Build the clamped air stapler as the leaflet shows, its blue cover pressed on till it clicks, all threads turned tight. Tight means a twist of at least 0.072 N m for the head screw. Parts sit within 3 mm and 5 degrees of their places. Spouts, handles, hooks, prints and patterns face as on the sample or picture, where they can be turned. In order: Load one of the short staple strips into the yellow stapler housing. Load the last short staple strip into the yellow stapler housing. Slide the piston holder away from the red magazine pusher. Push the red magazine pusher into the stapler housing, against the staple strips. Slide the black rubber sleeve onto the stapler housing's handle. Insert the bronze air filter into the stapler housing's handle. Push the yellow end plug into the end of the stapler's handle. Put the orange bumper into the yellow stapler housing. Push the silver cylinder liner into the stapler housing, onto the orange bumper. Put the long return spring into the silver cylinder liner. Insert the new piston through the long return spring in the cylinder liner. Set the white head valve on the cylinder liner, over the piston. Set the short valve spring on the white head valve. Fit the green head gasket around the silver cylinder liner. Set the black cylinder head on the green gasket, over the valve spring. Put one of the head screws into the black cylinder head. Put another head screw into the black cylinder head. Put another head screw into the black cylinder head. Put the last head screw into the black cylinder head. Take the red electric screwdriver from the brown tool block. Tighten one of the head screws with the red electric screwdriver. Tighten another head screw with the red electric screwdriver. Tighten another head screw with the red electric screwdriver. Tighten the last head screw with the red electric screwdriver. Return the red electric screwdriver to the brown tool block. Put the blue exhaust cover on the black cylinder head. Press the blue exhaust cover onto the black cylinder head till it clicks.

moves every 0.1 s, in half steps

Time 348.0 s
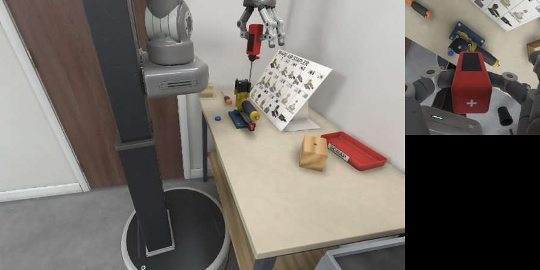C533 R552531471502600497566496425035t500468657i530595676m500525660r470594676e481416419

R500516500
R500516500
R499516498
hold
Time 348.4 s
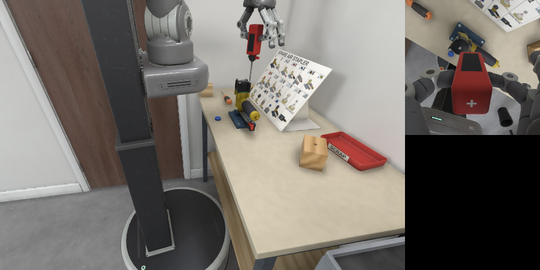C533 R552531471503600498566497425035t500468657i530595676m500525659r470594676e481416420

hold
hold
hold
hold
